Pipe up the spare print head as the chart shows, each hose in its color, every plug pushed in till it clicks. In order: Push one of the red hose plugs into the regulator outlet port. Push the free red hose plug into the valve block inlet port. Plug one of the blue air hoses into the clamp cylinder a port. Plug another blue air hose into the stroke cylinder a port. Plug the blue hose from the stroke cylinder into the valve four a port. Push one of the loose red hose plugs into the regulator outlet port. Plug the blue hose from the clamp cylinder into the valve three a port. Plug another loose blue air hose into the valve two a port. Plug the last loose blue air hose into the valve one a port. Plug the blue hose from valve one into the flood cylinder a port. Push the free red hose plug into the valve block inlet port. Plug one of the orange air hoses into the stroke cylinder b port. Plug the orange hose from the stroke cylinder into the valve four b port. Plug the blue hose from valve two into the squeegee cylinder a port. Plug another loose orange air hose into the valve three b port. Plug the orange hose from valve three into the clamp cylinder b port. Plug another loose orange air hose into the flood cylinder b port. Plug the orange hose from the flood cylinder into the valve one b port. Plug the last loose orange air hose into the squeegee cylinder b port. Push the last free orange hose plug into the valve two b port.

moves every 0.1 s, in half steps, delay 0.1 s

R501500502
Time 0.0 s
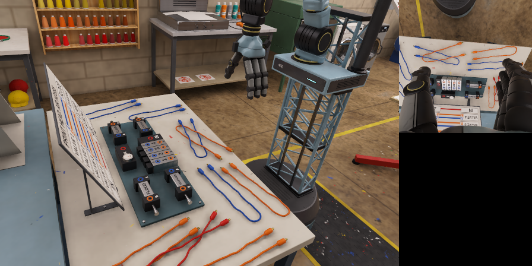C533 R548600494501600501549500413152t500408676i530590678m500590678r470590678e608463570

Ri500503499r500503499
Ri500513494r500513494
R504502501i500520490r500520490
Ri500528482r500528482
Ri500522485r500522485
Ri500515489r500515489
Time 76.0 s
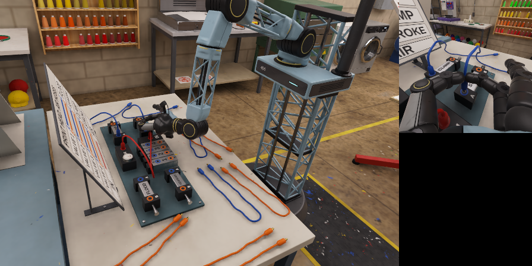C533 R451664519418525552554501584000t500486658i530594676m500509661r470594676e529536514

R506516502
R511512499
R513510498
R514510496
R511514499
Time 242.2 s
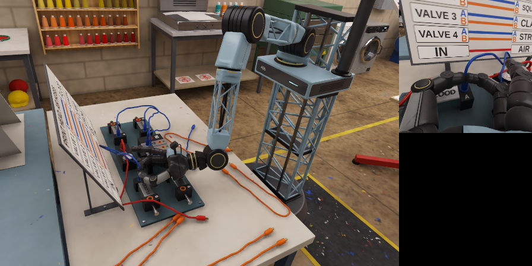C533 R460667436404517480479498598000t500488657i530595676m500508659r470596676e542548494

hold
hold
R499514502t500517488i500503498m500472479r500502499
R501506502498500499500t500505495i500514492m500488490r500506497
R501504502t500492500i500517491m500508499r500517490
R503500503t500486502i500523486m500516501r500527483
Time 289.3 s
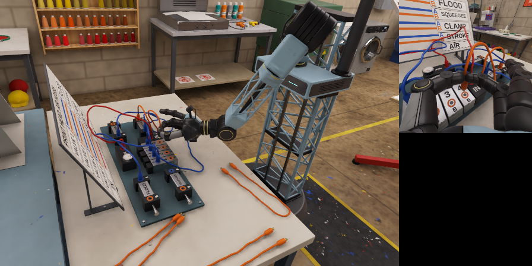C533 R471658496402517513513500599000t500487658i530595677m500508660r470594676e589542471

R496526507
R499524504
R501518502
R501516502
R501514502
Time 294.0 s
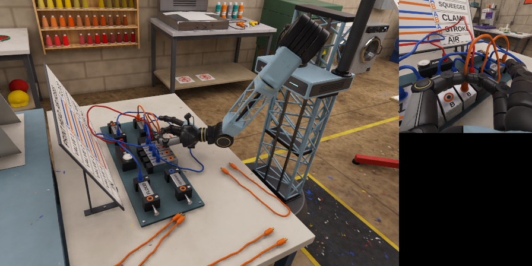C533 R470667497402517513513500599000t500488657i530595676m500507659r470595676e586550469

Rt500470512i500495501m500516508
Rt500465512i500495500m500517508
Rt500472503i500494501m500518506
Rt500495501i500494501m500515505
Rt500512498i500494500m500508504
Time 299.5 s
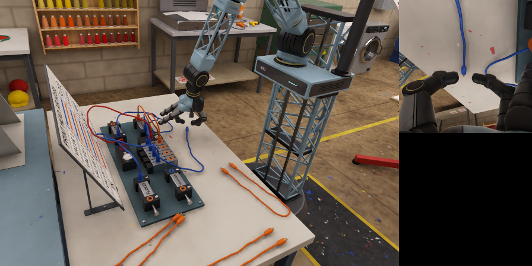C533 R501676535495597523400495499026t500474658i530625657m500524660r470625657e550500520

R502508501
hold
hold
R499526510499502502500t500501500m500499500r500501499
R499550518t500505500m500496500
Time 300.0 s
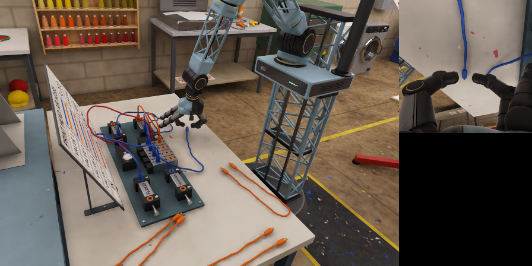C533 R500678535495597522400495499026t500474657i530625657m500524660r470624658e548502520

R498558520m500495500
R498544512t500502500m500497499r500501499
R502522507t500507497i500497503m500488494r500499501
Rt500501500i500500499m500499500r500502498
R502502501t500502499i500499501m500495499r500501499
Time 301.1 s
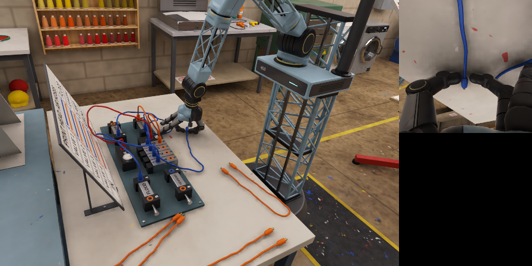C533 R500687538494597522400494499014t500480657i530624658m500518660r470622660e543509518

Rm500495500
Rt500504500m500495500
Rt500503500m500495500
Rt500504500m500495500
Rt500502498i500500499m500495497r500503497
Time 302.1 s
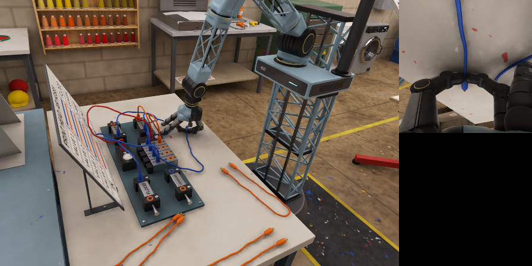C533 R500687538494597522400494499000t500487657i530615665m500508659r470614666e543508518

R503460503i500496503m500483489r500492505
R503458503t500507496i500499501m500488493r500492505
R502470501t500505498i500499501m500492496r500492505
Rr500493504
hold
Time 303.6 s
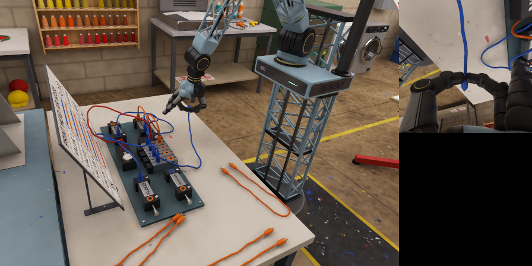C533 R501652538494597522400493502000t500487658i530608671m500509660r470597675e565480533

R524486476491520508500t500511494m500483490r500498501
R540494445486524512500t500512493m500481488
R555472421480526517500
R564452413473526519500
R562444414468526522500
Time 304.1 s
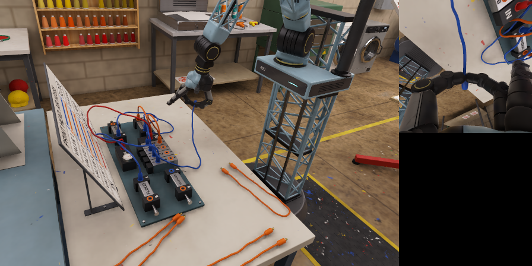C533 R509644526487598512404484523000t500488658i530608670m500509660r470595676e579473533

R555442414461526524500
R554442412456528528500t500510494m500483490r500499500
R545446407451530529500t500512493m500481488
R535452400446532532500
R521460396446534534500
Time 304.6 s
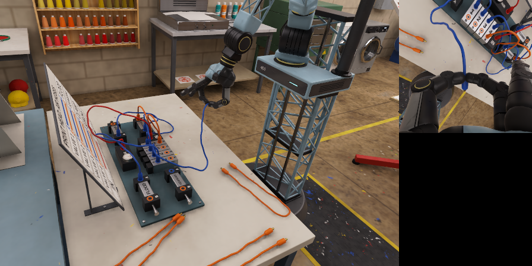C533 R521630503464592484418477553000t500488658i530608670m500508660r470594677e599464541

R512464391445536536500
R503470386445540537500
R493474387447544538500
R487482393453546538500
R479486397462548536500
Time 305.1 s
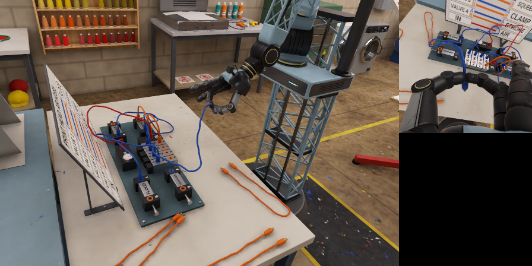C533 R520621475430563468449487585000t500488658i530608670m500508660r470594676e606471523

R465500408469550534500e506594364
R445514419474550532500e467602375
R426532440481552528500e423612389
R412544459488552526500e396618403
R412554473494550521500e380624420
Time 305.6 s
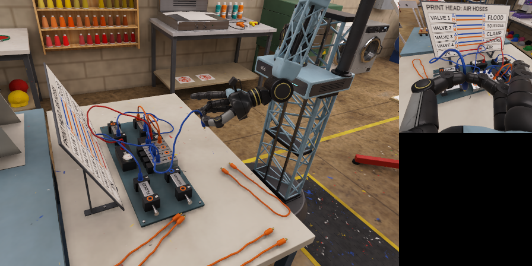C533 R506622455407537493492499600000t500488658i530608670m500508660r470594676e598493497

R416562481497546516500e396626429
R423568485500540513500e422628434
R439578488503530509500
R457588491503522505500
R476592495501510502500
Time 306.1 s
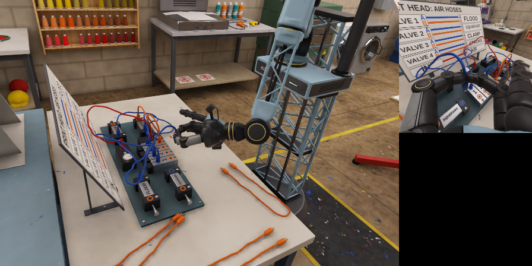C533 R487639452407525527528500596000t500488658i530608670m500508660r470594676e581522482

R494586500t500510494m500482489
R501576502t500509494m500484490
R502562501t500510494m500482489
R502536501t500507496i500499500m500488493
R502514501500500500500t500505497m500490495r500499500
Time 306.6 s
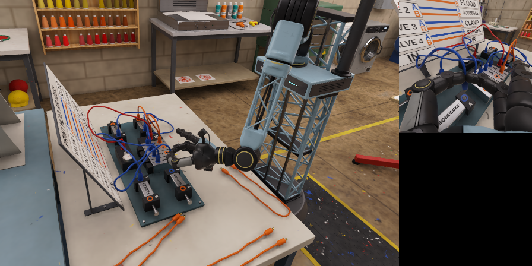C533 R485658451408524530530500595000t500488658i530608670m500508660r470594676e578537476

Rt500506496i500498501m500489494
R501500502i500495503m500490494r500501500
Rt500506496i500494503r500501500
R501504502i500496502
R501512502i500497501
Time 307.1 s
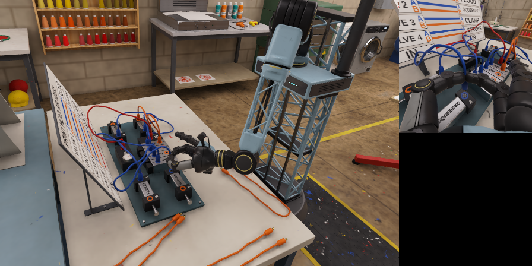C533 R485659451408524530531500595000t500488658i530601674m500509661r470594676e578537476

R501520502i500497501
R502520501
R502518501i500496502
R502516501
R501514502
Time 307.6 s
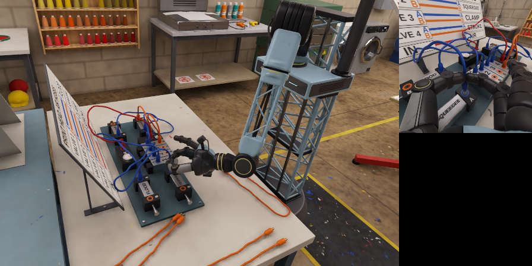C533 R485663451408524530531500595000t500488658i530597675m500509661r470594676e577541475

R501512502
R506510502
R511510499
R513510500i500499500m500489493
R508510500t500508495m500487492
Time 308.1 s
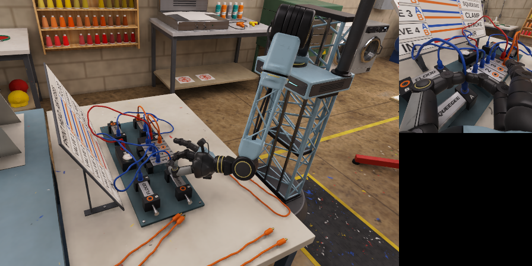C533 R486665451408524530531500595000t500487658i530596676m500509661r470594676e577543474

R506510502t500509495m500486491
Rt500510494m500484490
Rt500511493m500482488
Rt500513492m500481487
hold
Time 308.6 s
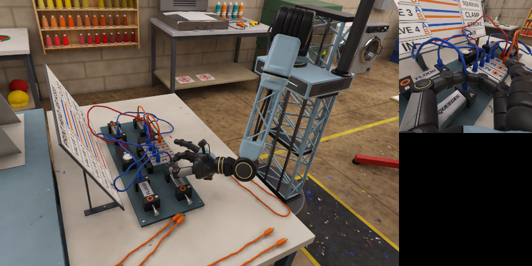C533 R486666451408524530531500595000t500487658i530594676m500508661r470594676e577543474

Rt500515490i500501499m500477483r500501499
R504508501t500520485m500469475r500502499
R504512501t500521485i500501500m500468474r500501499
R506516502
R506520502t500521485i500499501m500468474r500499500
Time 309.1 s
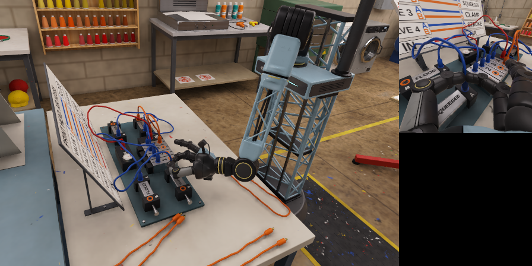C533 R486666451408524530531500595000t500488658i530596676m500508660r470595676e577544474

R506522502
R504524501
R504518501t500521485
R503518503
hold
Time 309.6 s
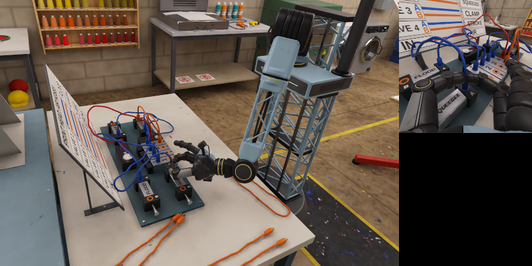C533 R486667451408524530531501595000t500488658i530595676m500508660r470594676e577545474

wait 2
R501508502500500500500t500520485i500501500r500501500
R501502502t500512491i500509495m500479484r500509496
R502500501t500496498i500522487m500500495r500522488
R506498500t500487500i500521487m500514499r500522487
R525486493t500485501i500516489m500517500r500516489
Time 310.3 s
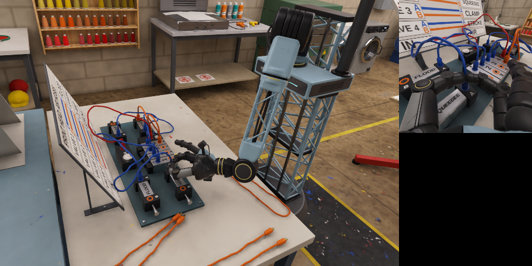C533 R486667451408524530531501595000t500487657i530608669m500510659r470608669e577545474

R548470487t500485501i500513490m500516501r500512490e525484495
R561458485499500498500t500493500m500507501
R561452485499500491500t500498500m500501500r500506495
R554450487506496473500t500501500i500501499
R550450488513492456500
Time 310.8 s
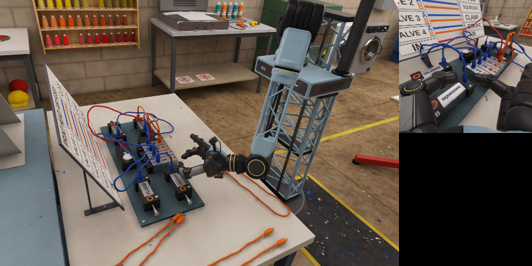C533 R498659447408528529530500595028t500473657i530625657m500525660r470624657e583531476

R549450490521488446500
R550450492528480444500
R552452495534472443500
R554454502537466447500
R554460508539460449500
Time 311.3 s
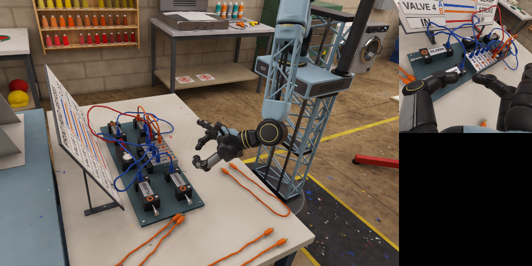C533 R511647445424560525506469595027t500474658i530625657m500524660r470625657e577506494

R554468516540454452500
R553474525539450453500
R551482532537448455500
R552488537534446456500
R551492539534440458500
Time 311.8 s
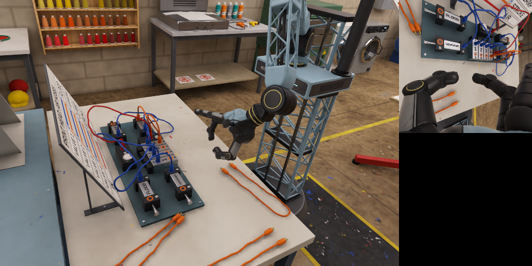C533 R525640449443580520453448571027t500474658i530625657m500524660r470625657e570493511

R553494539532436457500
R550508536531434459500
R544530532528432463500
R535552528526430464500
R529564521521428465500
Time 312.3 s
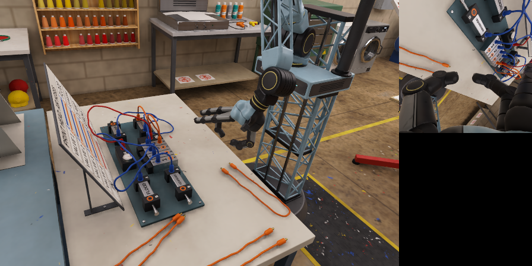C533 R537643457461591515410459517027t500474658i530625657m500524660r470625657e560490522

R523572520519428466500
R522580517516426467500e418564508
R524592518513426471500e418576502
R524604516510428474500e415590497
R519600514506444479500e426590490
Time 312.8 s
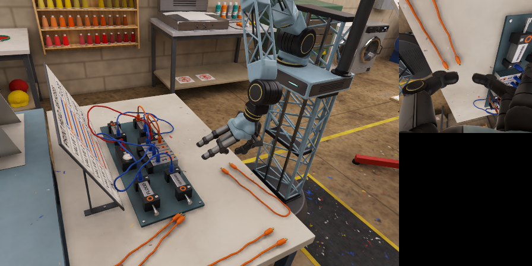C533 R544662461480597510413487453027t500474658i530625657m500524660r470625657e542504524

R510588509502468486500
R507556504499488496500
hold
hold
R501500502500500500500
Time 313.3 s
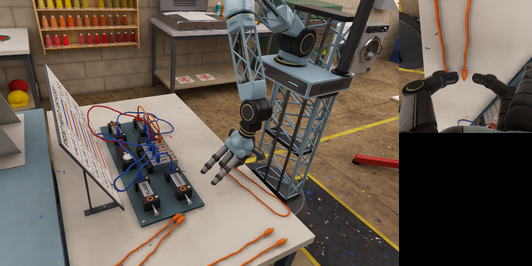C533 R546677462485599508424494435027t500474658i530625657m500524660r470625657e537513521

hold
hold
R499524504499502498500t500502500m500498500
R496544505t500504500m500496500
R494548506t500504500m500496500
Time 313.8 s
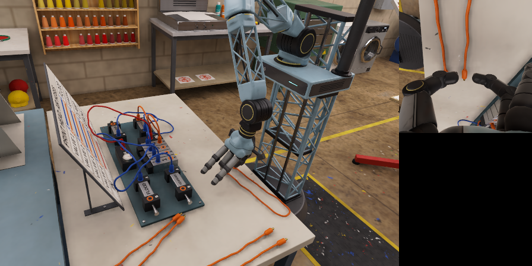C533 R546679463487599508423495436025t500474658i530625657m500523660r470625657e535517520

R497532503498500499500t500504500m500496500
R499522504t500503498i500498502m500493497r500497502
R497520503t500499500i500500499m500499500r500500501
R499516502t500499500m500499500
Rt500505498i500498502m500492497r500498502
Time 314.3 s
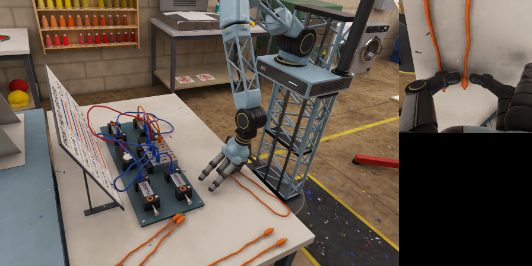C533 R544687463487599508423495436016t500478657i530623658m500517658r470624657e533521518

Rt500510495i500496503m500484492r500493506
Rt500501501i500505496m500502501r500501499
Rt500498503m500508504
Rm500504506
Rt500497502i500502498
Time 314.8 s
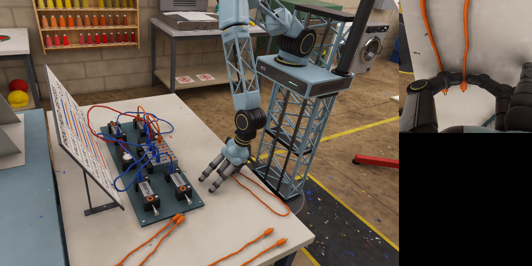C533 R544687463488599508423496436011t500481657i530624658m500516659r470624658e533521518

hold
Rt500499500m500495500
Rm500495500
Rm500495500
Rm500495500
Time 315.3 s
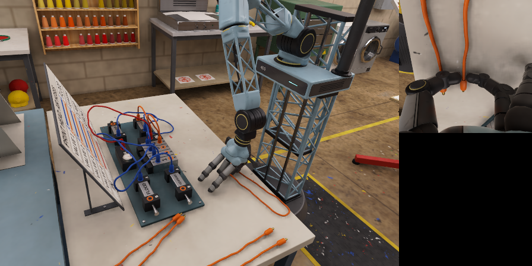C533 R544687463488599508423496436006t500480657i530625657m500509660r470625657e533521518

Rm500494500
Rt500503500i500499501m500497498r500499501
Rt500508498i500495505m500491494r500495505
Rt500513495i500493506m500484489r500493506
Rt500514494i500493506m500482487r500493506
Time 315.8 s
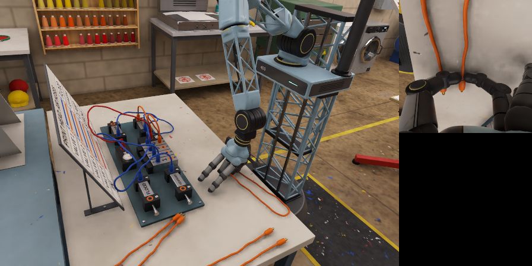C533 R544687463488599508423496436001t500482657i530623659m500506660r470623659e533521518

R501496502i500492506m500482488r500492506
R502480501t500512494i500492506r500492506
R502464501t500510495i500492506m500485490r500492506
R502458501t500508497i500492505m500488493r500492505
R501464502t500505498i500492505m500491495r500492505
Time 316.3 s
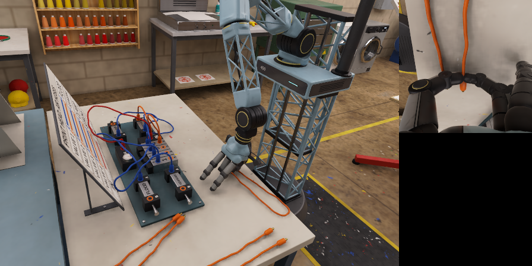C533 R545682463487599508423495436000t500484657i530611668m500504660r470611668e534517521

R501480502t500503499i500495503m500495497r500495503
Ri500497501m500494497r500497501
Ri500500499r500500499
Ri500502498r500502498
R502500501t500504498m500492496
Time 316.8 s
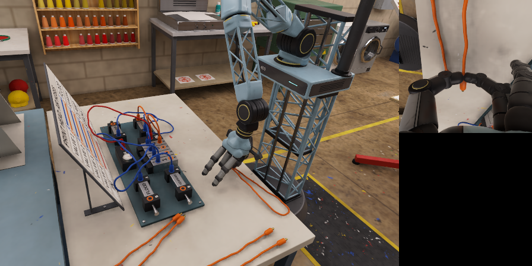C533 R544678463487599508423495436000t500484658i530604671m500505661r470604671e534515523

R497476503499506502500t500505497i500500501m500492495r500500501
R490446505497514503500i500497502m500491494r500497502
R480414511494532506500t500506497i500494503m500490494r500494503
R473400515492550512500e534428540
R464398514488564519500i500499501m500491495r500499501e554420529
